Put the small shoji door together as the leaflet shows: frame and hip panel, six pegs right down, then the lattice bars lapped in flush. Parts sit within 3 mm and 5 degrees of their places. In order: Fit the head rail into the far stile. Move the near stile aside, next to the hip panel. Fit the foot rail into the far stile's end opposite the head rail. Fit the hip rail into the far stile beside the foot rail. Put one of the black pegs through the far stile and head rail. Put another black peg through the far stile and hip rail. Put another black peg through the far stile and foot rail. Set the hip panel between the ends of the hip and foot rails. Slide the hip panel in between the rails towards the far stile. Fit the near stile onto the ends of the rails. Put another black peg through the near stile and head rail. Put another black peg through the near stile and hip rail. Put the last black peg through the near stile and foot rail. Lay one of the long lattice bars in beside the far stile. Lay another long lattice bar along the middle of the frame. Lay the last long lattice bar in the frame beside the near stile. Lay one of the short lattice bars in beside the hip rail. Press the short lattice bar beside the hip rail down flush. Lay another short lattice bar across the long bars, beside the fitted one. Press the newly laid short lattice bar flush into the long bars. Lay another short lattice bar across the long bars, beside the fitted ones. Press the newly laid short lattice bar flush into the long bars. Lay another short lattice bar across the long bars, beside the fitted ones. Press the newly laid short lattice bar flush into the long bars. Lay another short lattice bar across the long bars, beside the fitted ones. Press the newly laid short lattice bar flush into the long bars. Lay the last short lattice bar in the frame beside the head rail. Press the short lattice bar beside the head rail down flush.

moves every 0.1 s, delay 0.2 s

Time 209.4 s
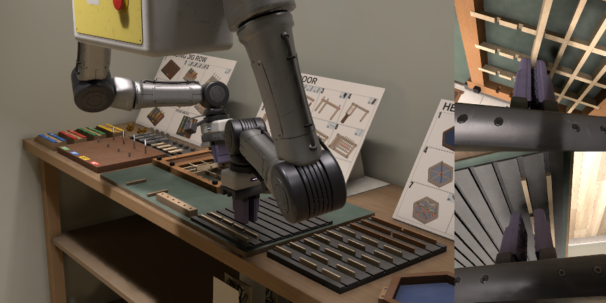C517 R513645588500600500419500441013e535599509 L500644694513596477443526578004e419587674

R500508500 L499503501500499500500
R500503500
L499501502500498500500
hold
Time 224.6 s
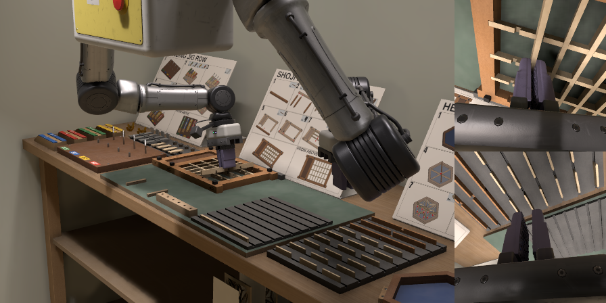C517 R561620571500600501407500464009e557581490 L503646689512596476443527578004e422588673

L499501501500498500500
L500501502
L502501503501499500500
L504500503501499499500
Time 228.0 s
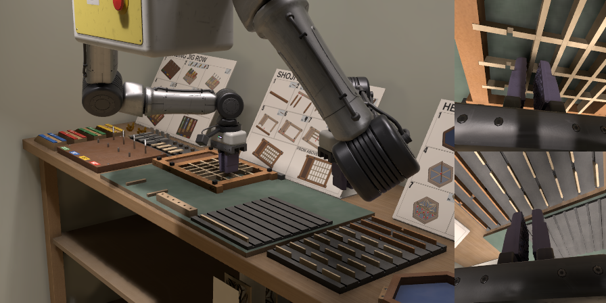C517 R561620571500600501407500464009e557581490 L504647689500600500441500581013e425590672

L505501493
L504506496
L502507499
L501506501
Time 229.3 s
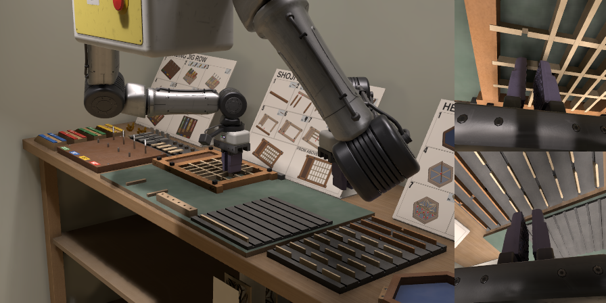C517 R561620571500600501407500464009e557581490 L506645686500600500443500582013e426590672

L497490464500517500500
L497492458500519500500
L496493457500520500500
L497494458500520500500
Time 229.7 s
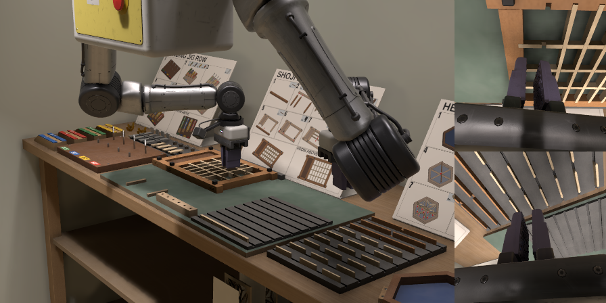C517 R561620571500600501407500464009e557581490 L505640673500600500462500593017e423590671

L497494459500520500500
L497496458499520500500
L497499457499520500500
L497500457500520500500
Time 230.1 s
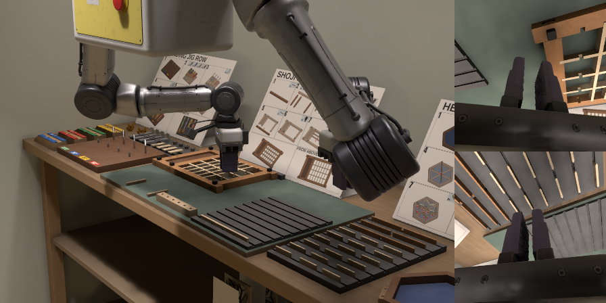C517 R561620571500600501407500464009e557581490 L504638655500600500490500600017e423591669

L498500458500520500500
L498500458500520500500
L497500458500520500500
L497500457500520500500
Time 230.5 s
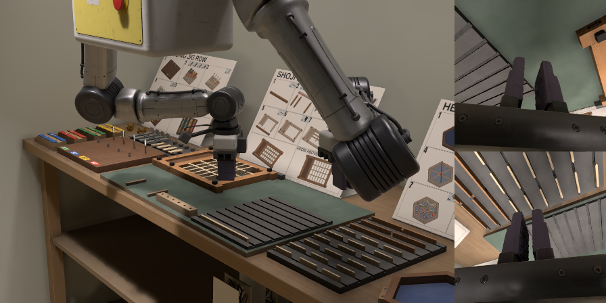C517 R561620571500600501407500464009e557581490 L503638637501600500519500598017e426594665

L497500458499520501500
L497502458499520501500
L497504458500520500500
L497506458500520500500
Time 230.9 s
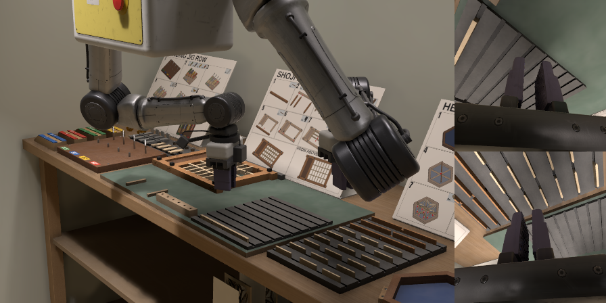C517 R561620571500600500407500464009e557581490 L501638620500600500547500588017e431597660

L497507458500520500500
L497508458500520500500
L497508460499519500500
L498506468499515500500
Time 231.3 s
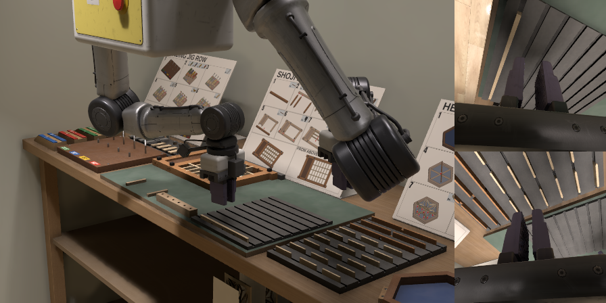C517 R561620571500600500407500464009e557581490 L500641602500600501570500571017e437600654

L498504478500510500500
L499502489500505500500
hold
hold
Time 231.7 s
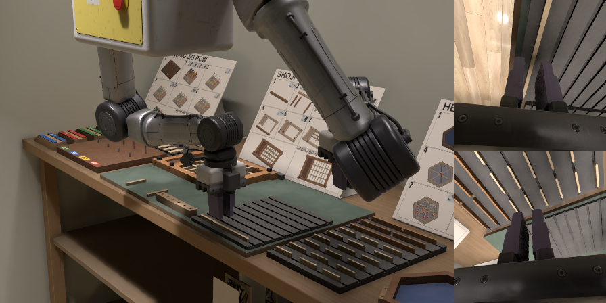C517 R561620571500600500407500464009e557581490 L499643592500600500581500559017e441601649

hold
L502507502
L504515504
L504517504
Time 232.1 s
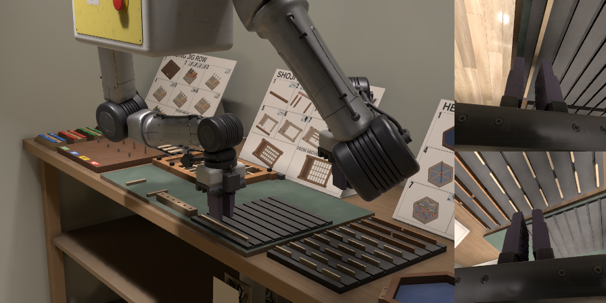C517 R561620571500600501407500464009e557581490 L500644592500600500581500559017e441601649

L501514501
L500508500
hold
hold
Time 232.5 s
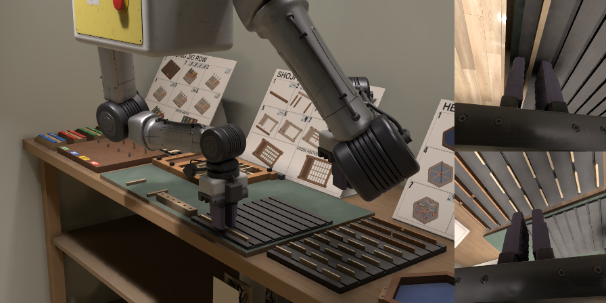C517 R561620571500600501407500464009e557581490 L500650593500600500581500559017e441601649

L500500500500500500483
hold
hold
hold
hold
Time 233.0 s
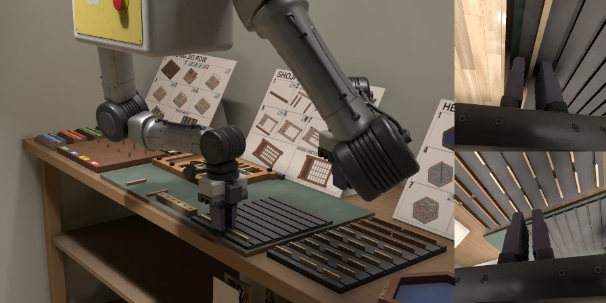C517 R561620571500600501407500464009e557581490 L500650593500600500581500559015e441601649

hold
L500499500
L500495500
L500490500
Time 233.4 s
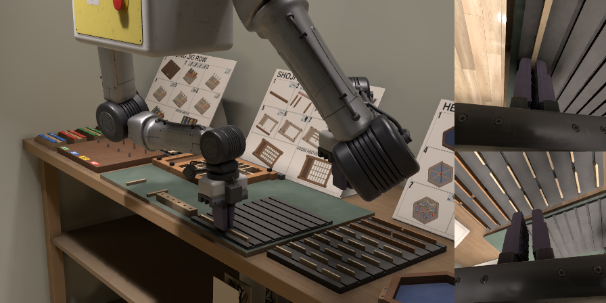C517 R561620571500600501407500464009e557581490 L500650593500600500581500559004e441601649

L501483502
L501478505500498500500
L501480515500492501500
L501486526499487502500
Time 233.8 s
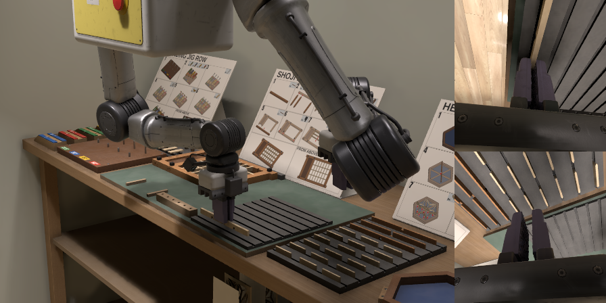C517 R561620571500600501407500464009e557581490 L501643594500600500580500560004e441601650

L501491535498483503500
L502493539498481503500
L503493540498480502500
L503494539498480502500
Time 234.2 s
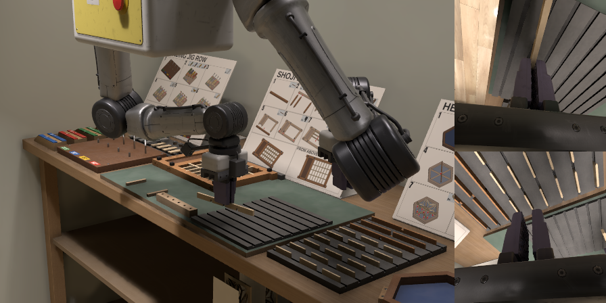C517 R561620571500600501407500464009e557581490 L501638607497600497565504576004e436599655

L502495539497480502500
L502497539497480502500
L503498540498480502500
L503500540498481502500
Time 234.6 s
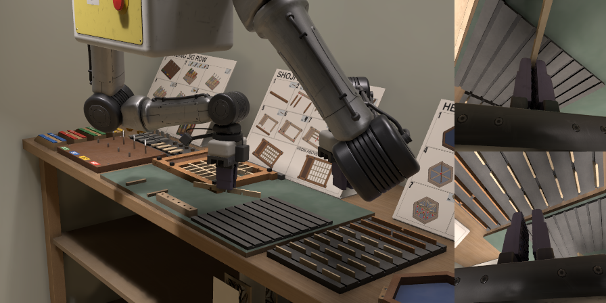C517 R561620571500600501407500464009e557581490 L502636623496600492540509591004e430596661

L503500540497481501500
L503501540497480500500
L503501539497480500500
L503500539497480500500
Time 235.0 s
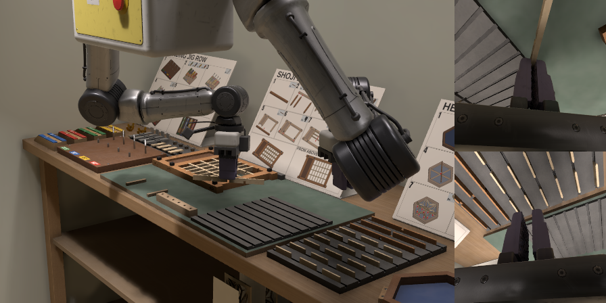C517 R561620571500600501407500464009e557581490 L503636640497599487512514598004e425593666

L504501540497480500500
L504502540497480500500
L504504540497480500500
L503506540497481500500
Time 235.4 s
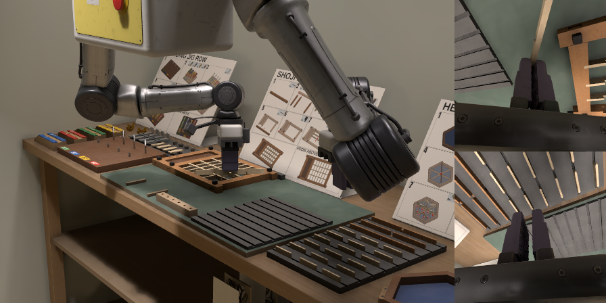C517 R561620571500600501407500464009e557581490 L505637657501598481484519597004e423591669

L503507540497481499500
L504508539497480499500
L504509537497481499500
L504509533498483499500
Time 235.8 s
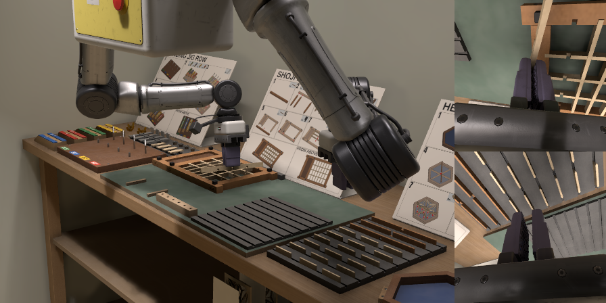C517 R561620571500600501407500464009e557581490 L506639673508597478457523587004e422590670

L502509523499489499500
L501508512500494499500
L500505504500498500500
hold
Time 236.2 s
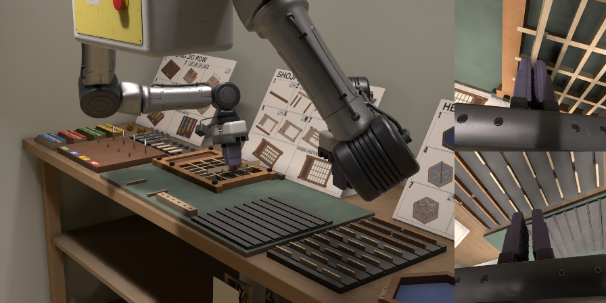C517 R561620571500600501407500464009e557581490 L507643683513597477443526578004e423590671

hold
L500503499
L499506499499500500500
L499506499499500501500
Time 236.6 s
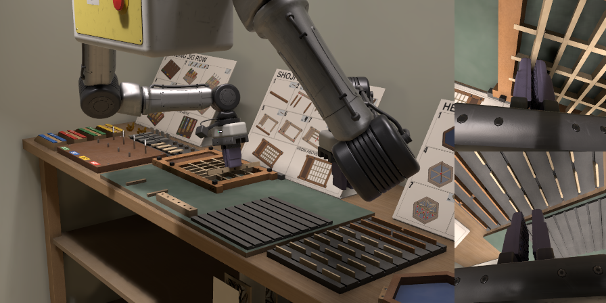C517 R561620571500600501407500464009e557581490 L507644684513597477443526578004e424590670

L500504500
L500502501
L499502501500499500500
L499502502500498500500
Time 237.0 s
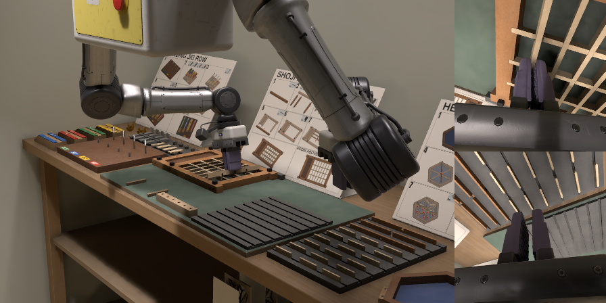C517 R561620571500600501407500464009e557581490 L507646683512596477443526578004e424591670

L499501502500498500500
L501501502
L504500503
L503501502501500498500
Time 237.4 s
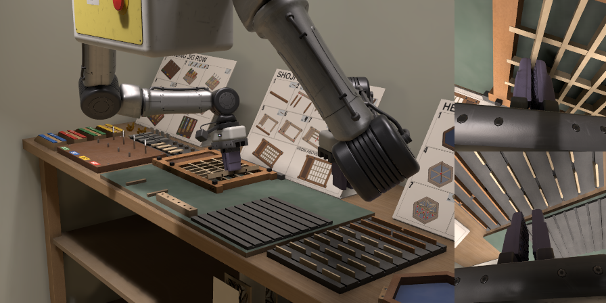C517 R561620571500600501407500464009e557581490 L507646684513596477441526577004e424591670

L502502502502500497500
L501501502502501498500
L501501503502502500500
L501501501507502504500
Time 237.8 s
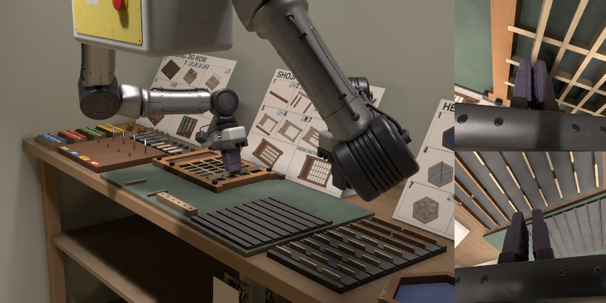C517 R560620571500600500407500464009e557581490 L507647684515596478442526577004e423591670

L501501500512501508500
L502501499515500510500
L502502499514499509500
L502503500509499506500
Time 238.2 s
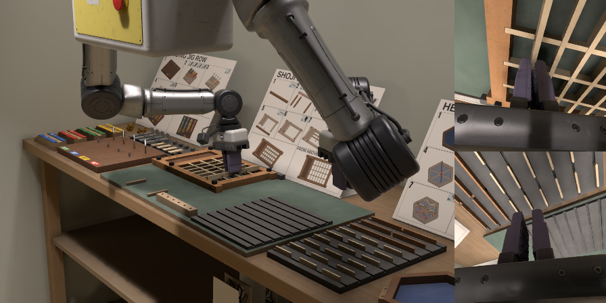C517 R561620571500600500407500464009e557581490 L507647684505600492442510581004e426591670

L501503500
L499502500
L497502500
L498502498
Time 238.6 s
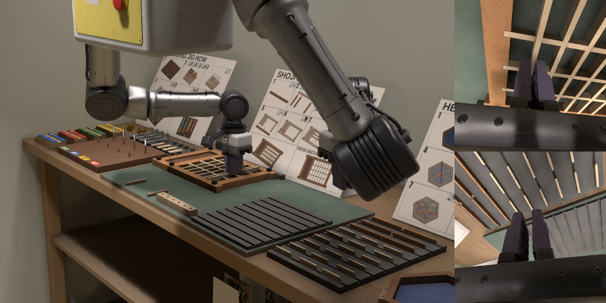C517 R561620571500600501407500464009e557581490 L507648684500600500441500581004e428592669

L500502497
L503500499
L505500501
L503500502
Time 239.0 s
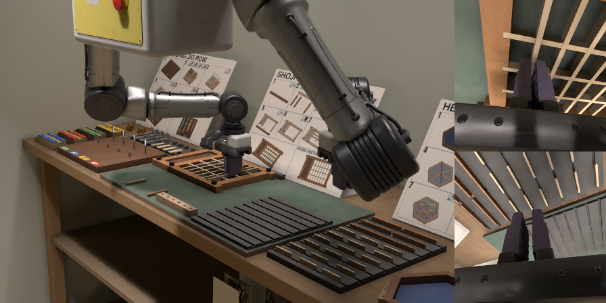C517 R561620571500600501407500464009e557581490 L507648684500600500441500581004e427592669

L501500502
hold
hold
L500500500
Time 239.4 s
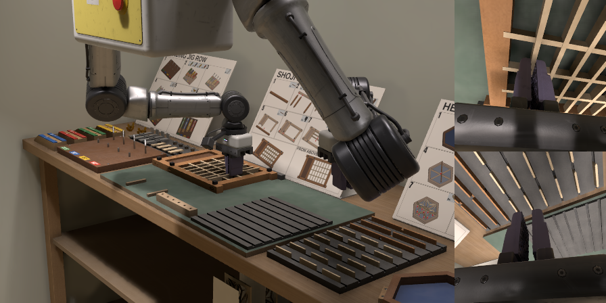C517 R561620571500600501407500464009e557581490 L508648684500600500441500581004e428592669

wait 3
L501500501500500500510
L501500501500500500509
hold
hold
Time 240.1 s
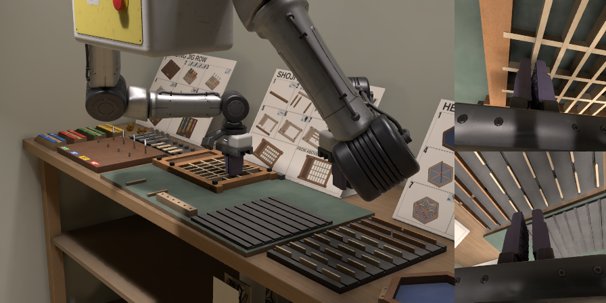C517 R561620571500600501407500464009e557581490 L508648684500600500441500581004e428592669

hold
hold
L499499499
L499496498
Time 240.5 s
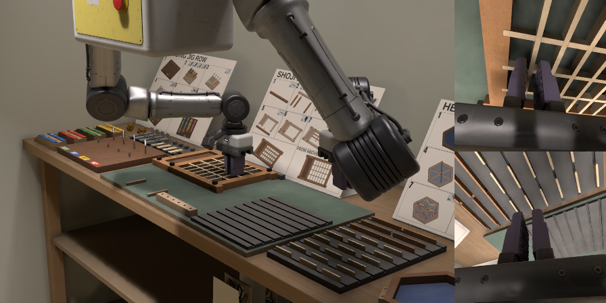C517 R561620571500600501407500464009e557581490 L508648684500600500441500581013e428592669

L499492498
L502493495
L505497492500501500500
L505503493
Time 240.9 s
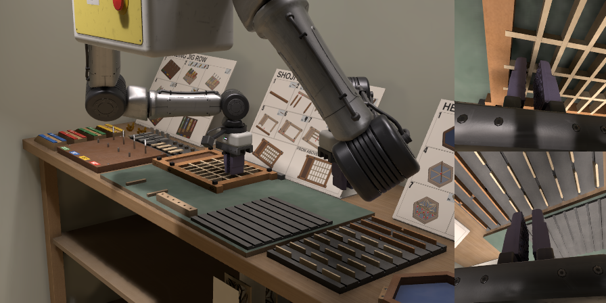C517 R561620571500600501407500464009e557581490 L508646683500600500441500581013e428592669

L503507498
L502507501
L502506501
hold
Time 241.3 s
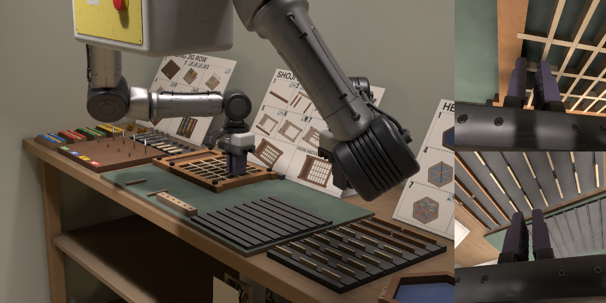C517 R561620571500600501407500464009e557581490 L509648682500600500441500581013e429593668

hold
hold
L500497500
L499491501
L495481502
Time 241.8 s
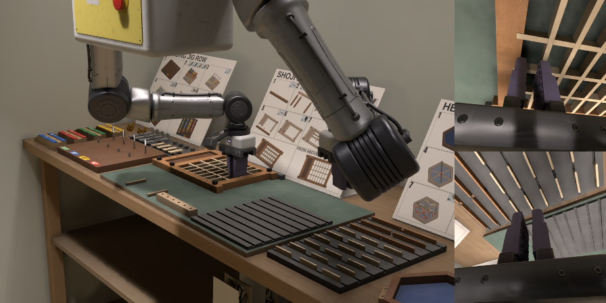C517 R561620571500600501407500464009e557581490 L510648682500600500442500581013e429593668

L488472502500500500540
L478466504500500500540
L470463505500500500540
L465462506500500500540
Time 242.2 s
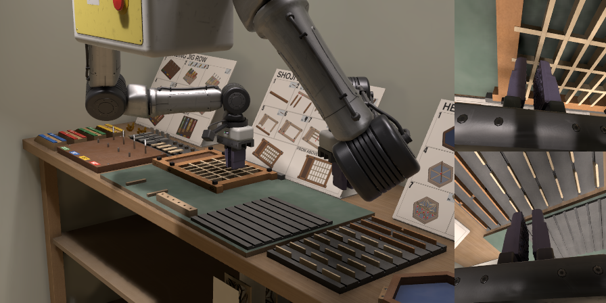C517 R561620571500600501407500464009e557581490 L506639682500600500442500581013e424590671

L464461506500500500540
L464461506500500501540
L466463506499500501540
L473471504499500500540
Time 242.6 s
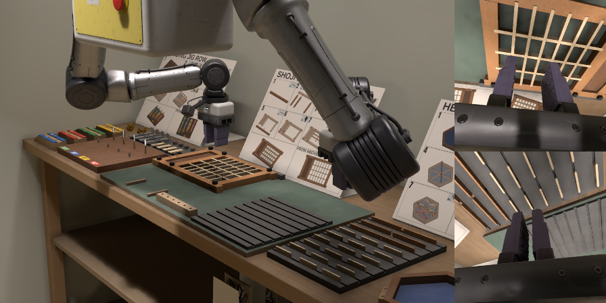C517 R561620571500600501407500464009e557581490 L492623685501600500441500581042e409582676

L482481503500500500538
L491490501
hold
hold
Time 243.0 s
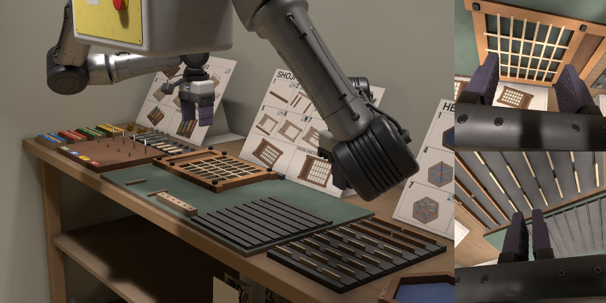C517 R561620571500600501407500464009e557581490 L482613686500600500442500581078e401576679

hold
hold
hold
hold
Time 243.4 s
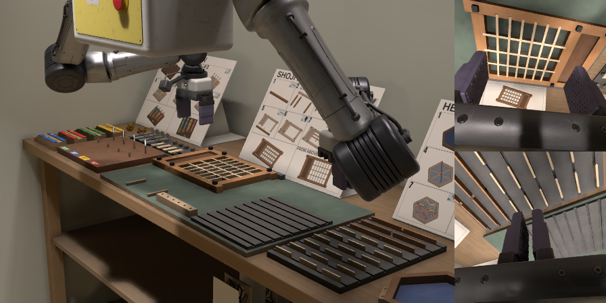C517 R561620571500600501407500464009e557581490 L482612686500600500442500581094e401576679

hold
hold
hold
hold
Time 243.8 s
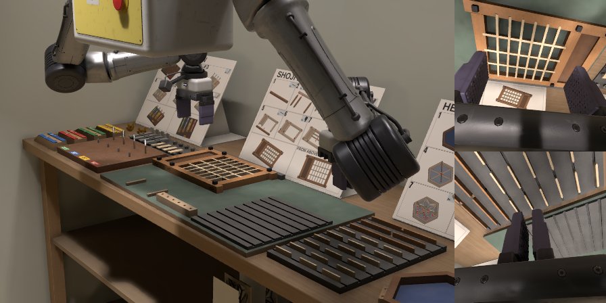C517 R561620571500600501407500464009e557581490 L482612686500600500442500581094e401576679

hold
hold
hold
hold
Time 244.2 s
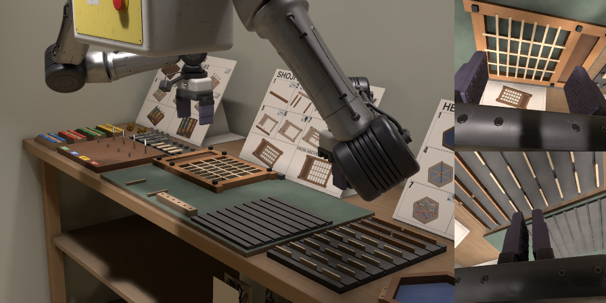C517 R561620571500600501407500464009e557581490 L482612686500600500442500581094e401576679

done
